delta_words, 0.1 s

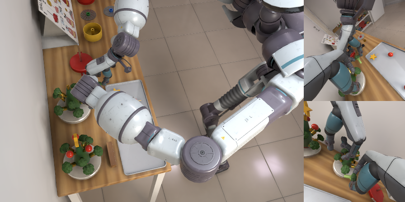R -154 1133 794, -6 100 -1, -99 -6 -15, 15, tips 22 32 153, 23 81 155, 9 56 79. L -172 1102 685, -9 99 -6, 15 -4 -99, 24, tips 21 -27 153, 22 -89 155, 9 -54 93. Base. Camera 1279, 7 85 53, 100 -8 0

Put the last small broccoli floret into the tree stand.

R left 33 up 11 away 4 tipaway 3 cw 13 tipleft 1 close 15t500509498i501492498m500499501 L right 56 down 33 near 31 tipaway 2 ccw 4 tipright 5 close 1t500500500i500500500m500500500 B500500500
